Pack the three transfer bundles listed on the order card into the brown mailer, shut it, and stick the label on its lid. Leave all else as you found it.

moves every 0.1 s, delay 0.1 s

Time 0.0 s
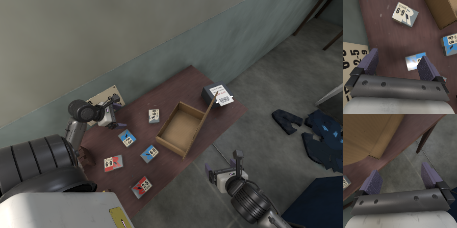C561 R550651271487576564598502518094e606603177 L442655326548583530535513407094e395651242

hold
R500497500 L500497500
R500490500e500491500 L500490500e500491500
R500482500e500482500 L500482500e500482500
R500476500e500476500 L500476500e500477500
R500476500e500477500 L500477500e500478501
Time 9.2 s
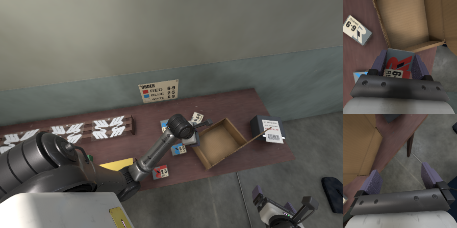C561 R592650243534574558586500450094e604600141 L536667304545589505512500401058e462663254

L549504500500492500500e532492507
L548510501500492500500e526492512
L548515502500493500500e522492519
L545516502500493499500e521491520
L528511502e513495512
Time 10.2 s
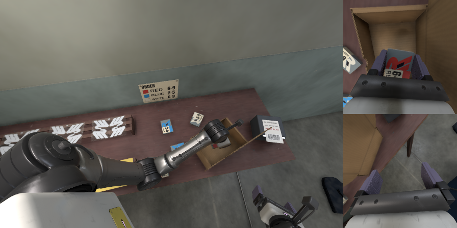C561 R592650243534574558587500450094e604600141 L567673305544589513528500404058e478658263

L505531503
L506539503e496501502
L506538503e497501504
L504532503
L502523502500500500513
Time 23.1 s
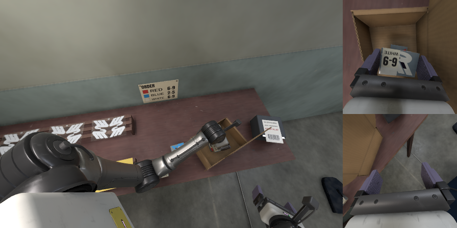C561 R592650243534574558587500450094e604600141 L567679306549586514528500404084e475659260

L499526500500500499510e493502500
L500514500e495501502
hold
hold
hold
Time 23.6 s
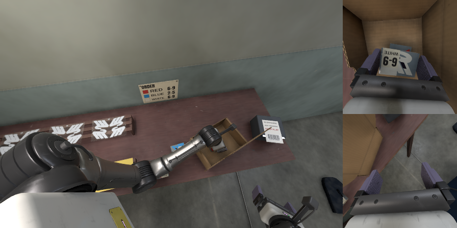C561 R592651243534574558586500450094e604600141 L567686305550586514528500404090e473660260

L500500500
hold
hold
L501479500
L501461501500501500460
L504461504500506500460
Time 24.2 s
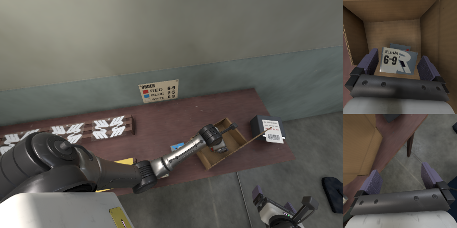C561 R592650243534574558587500450094e604600141 L567678306550586514527500404094e475659260

L506477507500511500460e508496521
L507490509500515500500e505496527
L509497510500517500460
L510499510500519499460
L510499510499519499460
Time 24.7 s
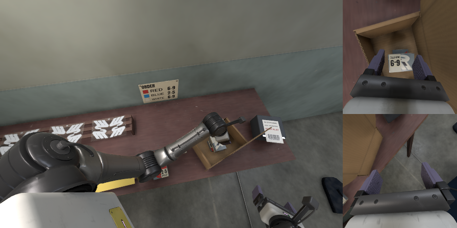C561 R592650243534574558587500450094e604600141 L571672310552585500501500400059e478656272

L508499511499519500467
L509499511500518500500
L509499511500518499500
L509499510500518499500
L508499510500519499500
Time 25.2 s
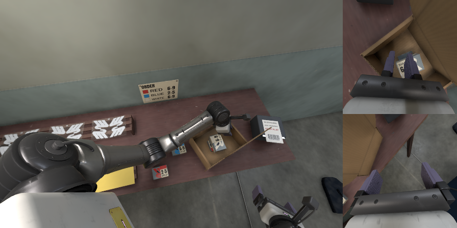C561 R592650243534574558586500450094e604600141 L576671315550585483468500405026e483650285

L508499510500519499500
L508499510499518500500
L508500511500518500500
L509499511500519500500
L509499511500519499500
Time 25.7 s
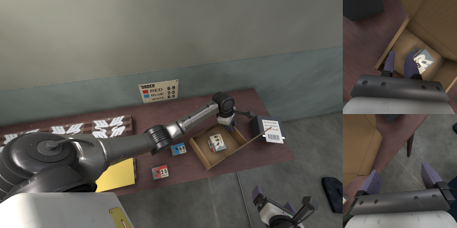C561 R592650243534574558586500450094e604600141 L580671321541585466438499422026e490641296

L508499511500518499500
L507500511500518500500
L507499511500518500500
L508498511500517499500
L505499507500511499500
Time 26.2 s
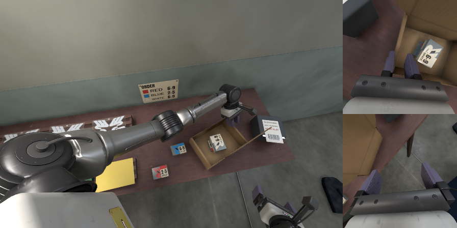C561 R592650243534574558586500450094e604600141 L584671327529584454416500446026e501626304

hold
hold
hold
R501499500500507500460 L501514500
R501499499501515499500 L501528500500500500482
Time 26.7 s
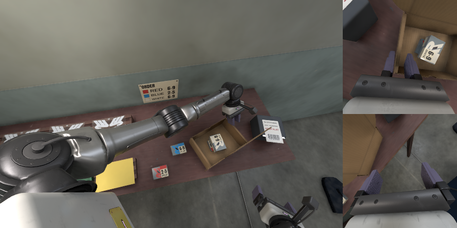C561 R593650243536574557585500447094e604600141 L584673327528584453414500449026e503623305

R500499498501519499500 L500529499
R500499498501519499500 L499519500
R501499499501519500500 L500510501
R500499498501519500500 L500506501
R500499497500518499500
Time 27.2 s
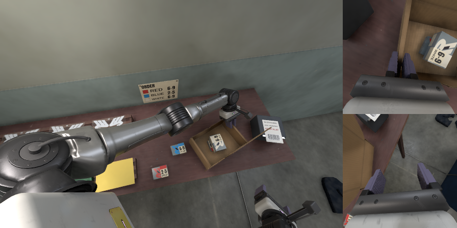C561 R593650242554572543562500422069e603607149 L584682327528584453414500449010e507618305

R500499498500517499500 L499502500500499501500
R500500499500512500500 L494502503500494500500
L487502507500488500497
L481502509500483500500
L479502509500481501500
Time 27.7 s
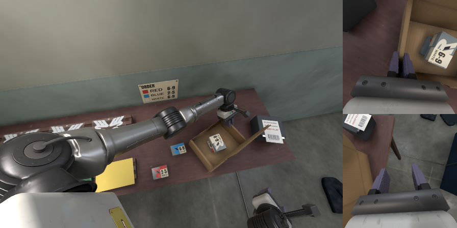C561 R593649241561572533548500412054e602611154 L580682329534584458422500438011e498629304

L479501509500481501500e463533496
L478501508500481500500e465529495
L477501507500481500500
L477501505500481500500
L478501504500481500500
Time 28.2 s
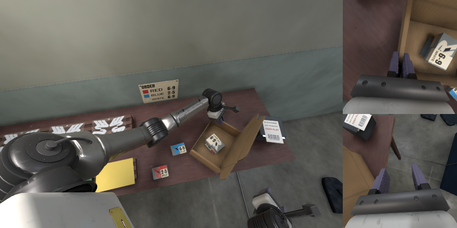C561 R593649241561572533548500412054e602611154 L569682333546584471447500415011e481644300

L477501503500481500500
L476501502500481500500
L476500500500481500500
L477500499500480500500
L478500498500480500500
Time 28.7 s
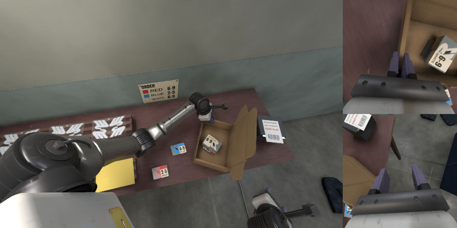C561 R593650241561572533548500412054e602611154 L557682334553584489479500402011e467654291

L479501496500481500500
L478501495500481500500
L478501494500481500500
L479500494500482500511
L487500496500489500500e490505486
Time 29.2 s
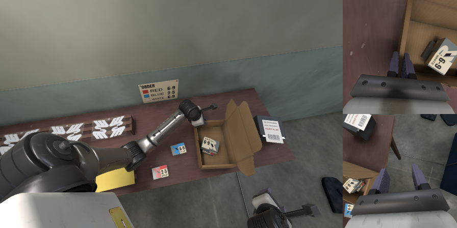C561 R593650241561572533548500412054e602611154 L546682331554584506511500401011e459661278

Le495502496
L501500501500499500500
L501500500
hold
hold
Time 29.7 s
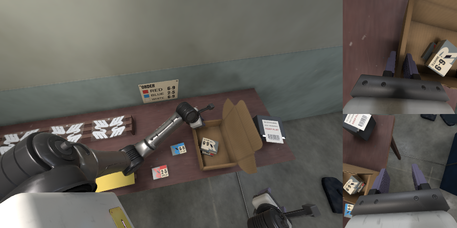C561 R593649241561572533548500412054e602611154 L544682331554584509515500401022e458661277

hold
R496500520500501500500 L502480502500501500500
R492500537500502500500 L505462506500502499533
R492499535 L512458519500505497500
R496499517 L519466529500507496500e520485535
R500500502 L524472532500509496500e522480539
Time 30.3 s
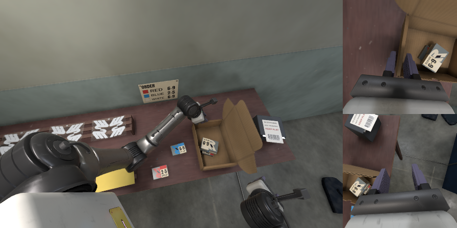C561 R590650252561572532547500411054e602614166 L548669336557582506511500401022e464657285

L526473534500510495500e524477538
L526473537500510495500
L526474537500510495500
L526477536500510494500
L527481533500509494500
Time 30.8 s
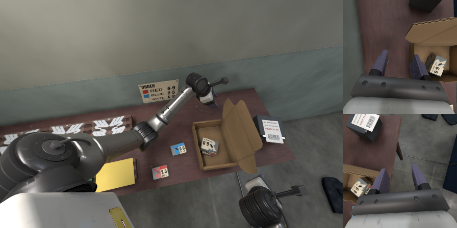C561 R590650253561572532547500412054e602614166 L561655354563577495493499400055e477643304

L534485519500509495500
L540489503500509495500
L529495495500506497500
hold
L500501500
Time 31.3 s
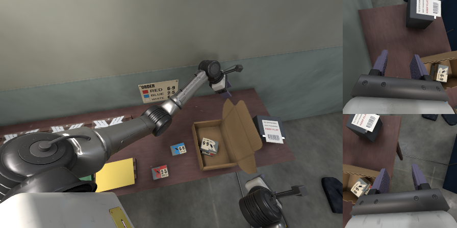C561 R590649253561572532547500412054e602614166 L576649360568572485479500402055e488632311

hold
hold
hold
hold
R499500504 L499500496
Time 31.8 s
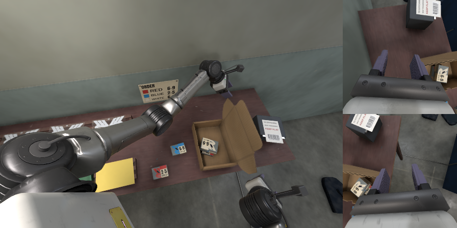C561 R590650253561572532547500412054e602614166 L576649360568572486479500402055e488632310

R497500507 L499500493
R493500507 L495501492
R489501505 L490501493
R485501504 L486501493
R481501504 L483502491
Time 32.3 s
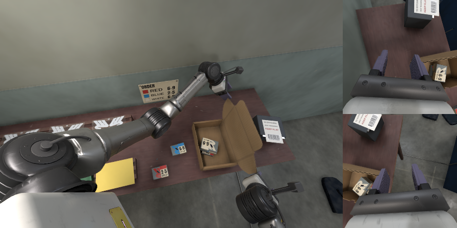C561 R587650255561572532546500411053e601616171 L574650357568572486479500402054e485636308

R478502508500498500500 L481502486500502500500
R476502513500496500500 L480502481499505500500
R479501518501491500500 L485502477499510500500
R486502520500486500500 L490503477499514500500
R493501517500482500500 L497501480500518500500
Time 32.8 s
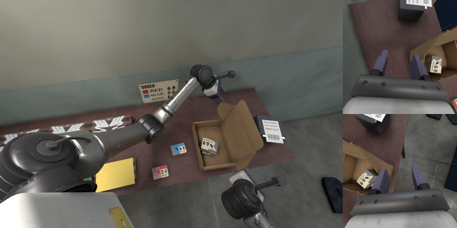C561 R576650260558572538554500416054e599618178 L564650350566572480471500404054e478643305

R498500515500481500500 L502501484500520500500
R501499513500480499500 L505500487500520499500
R503499511500480498500 L506500489501519498500
R504499510500480497500 L506499490501519497500
R504499509500481496500 L506499492501520496500
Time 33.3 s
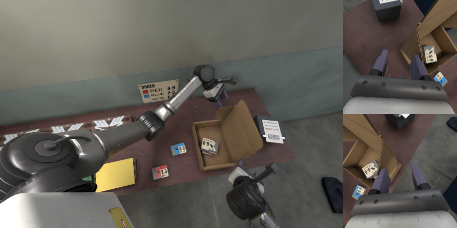C561 R576650267544571555580498440054e602612174 L566650343557571459440502420054e481638309

R505499509500481496500 L506499492501520496500
R505499509500481496500 L506499493502519496500
R505499509499481496500 L507498492502519497500
R504499509499481496500 L507499492502519497500
R504498509499481496500 L507498492503519496500
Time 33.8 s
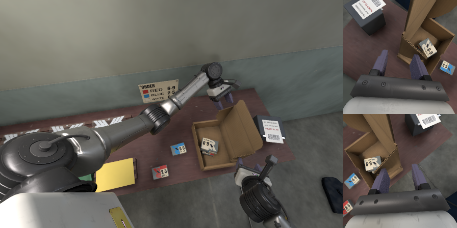C561 R578649272527569567595491470054e606604171 L569649339544569443416508446055e488630313

R503498509498481496500 L505498492503519496500
R503498508498481496500 L505498493503519496500
R503498508497482496500 L504498494504518497500
R503499507497482495500 L504499494504518497500
R501498507497481495500 L503499494504518496500
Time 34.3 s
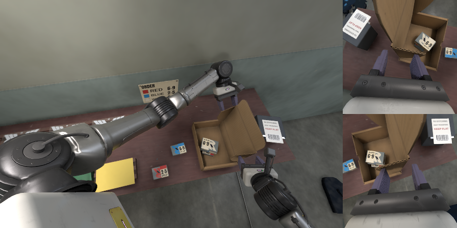C561 R580648276509570571599483504054e609594172 L571648335527570435404517478055e495621315

R502498506497481495500 L503498495504518496500
R500498506497482495500 L502499494504518496500
R492502504497484494500e502475518 L495502494505516495500
R483506502498487493500e500480520 L484505494505514493500e483515504
R474511500498489492500 L475511494504511492500e468524509
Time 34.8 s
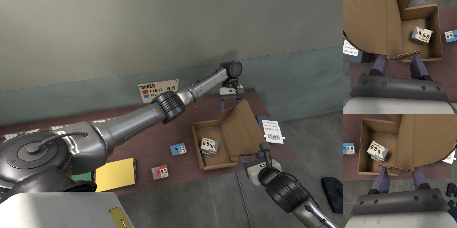C561 R578648279494574567590474536054e611581180 L571648332513574434404525510055e496618316

R471514499498490491500 L472514493504510492500e462524512
R471518499497490491500 L473518493504510492500e460520512
R472521499497490490500 L474520493505510492500e461515512
R476523500497491490500 L476522494505509492500e465512510
R479523499497491491500 L480522496505509492500e472512505
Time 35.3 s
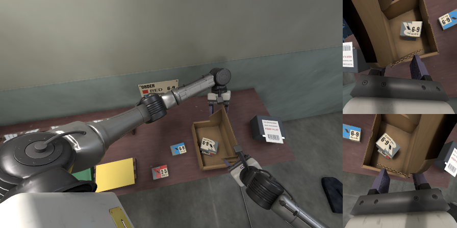C561 R564657278495577563576462553055e608586189 L557657329512578439412537531055e477628322

R487517495497494494500 L486518502503506494500e483508502
R495510491498497496500 L493511507502503497500
R499504493 L497504507501501499500
hold
hold
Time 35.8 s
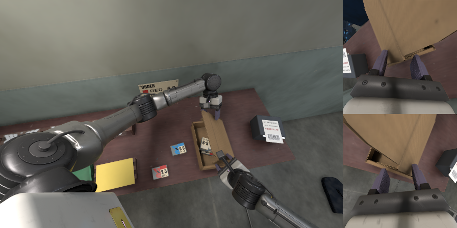C561 R560663276497579561568458559054e607588192 L552663330513580441418542539055e472630323

hold
L496490504501495501537
L492480507502490502500
L489476503502486503500
L488480496502483503500
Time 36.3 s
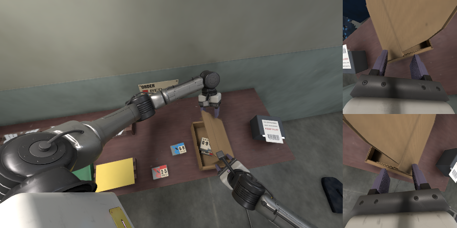C561 R560663276497579561569458559054e607588191 L550658332517581444414540532056e467630324

L487482492502481503500
L487483492503481504500
L487482493503481504500
L487482493502481504500
L487482493502482503500
